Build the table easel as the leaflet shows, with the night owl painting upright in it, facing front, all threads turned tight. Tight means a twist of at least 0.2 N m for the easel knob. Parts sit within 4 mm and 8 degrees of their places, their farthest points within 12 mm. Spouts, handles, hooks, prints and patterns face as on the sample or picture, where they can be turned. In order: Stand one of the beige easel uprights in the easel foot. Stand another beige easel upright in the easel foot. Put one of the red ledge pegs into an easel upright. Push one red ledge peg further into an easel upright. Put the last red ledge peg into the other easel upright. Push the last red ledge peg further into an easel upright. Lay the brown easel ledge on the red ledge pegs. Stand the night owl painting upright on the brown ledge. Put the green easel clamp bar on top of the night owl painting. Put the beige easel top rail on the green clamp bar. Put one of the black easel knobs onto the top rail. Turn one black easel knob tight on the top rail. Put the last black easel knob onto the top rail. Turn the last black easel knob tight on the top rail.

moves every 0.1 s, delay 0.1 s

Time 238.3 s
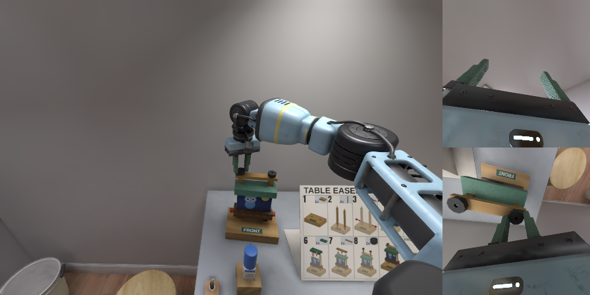C527 R515600391500600500405500470029e566546333 L377471327497504600425566495110e374543248

hold
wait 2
R500501500500524500500
R500501500500548500500
R500502500500558500500e500497500
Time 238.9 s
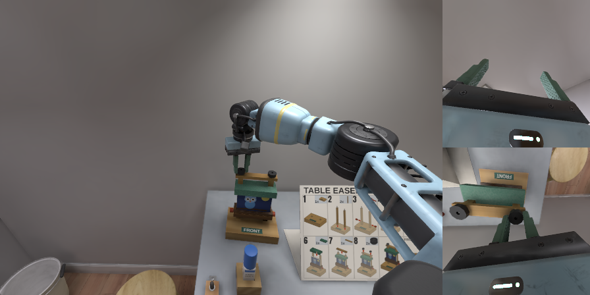C527 R515600391501600500400501493028e566546333 L377471327497504600425566495110e374543248

R500502500500559500500
R500502500500558501500
R500502500500558501500
R499502501500559501500
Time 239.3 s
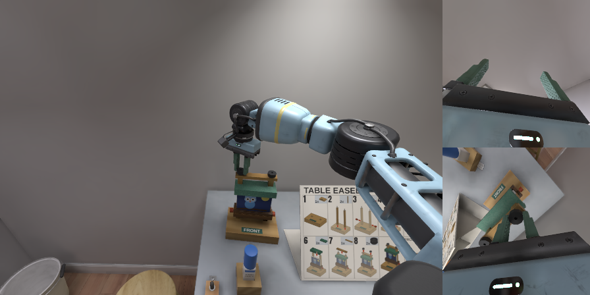C527 R515599391501600500430501571028e566545333 L377471327497504600425566495110e374543248

R499502501500558501500
R499502501501558501500
R499502501501559501500e501496500
R499502501501559501500
